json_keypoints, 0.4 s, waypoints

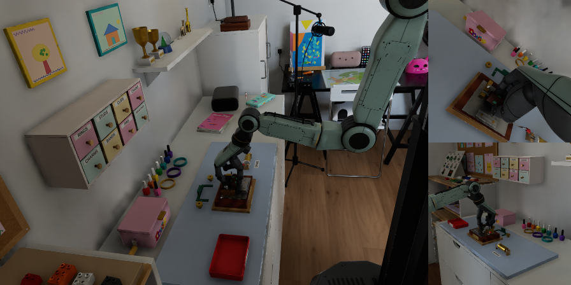R 564 -80 938, -19 3 -98, 97 -17 -19, 23, tips 19 35 148, 31 77 150, 8 76 149, -13 48 74. Camera 500 873 1658, 11 -86 -49, -99 -5 -12
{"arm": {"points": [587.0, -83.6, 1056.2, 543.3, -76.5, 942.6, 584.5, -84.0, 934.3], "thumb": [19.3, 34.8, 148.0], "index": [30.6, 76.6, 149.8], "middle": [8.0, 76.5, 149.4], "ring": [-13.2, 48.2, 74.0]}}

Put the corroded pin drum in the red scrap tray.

{"arm": {"points": [585.3, -71.8, 1089.8, 550.2, -66.0, 974.4, 577.2, -71.1, 969.3], "thumb": [20.4, 48.2, 144.4], "index": [29.7, 68.9, 147.6], "middle": [7.5, 70.5, 147.5], "ring": [-13.2, 49.3, 69.6]}}
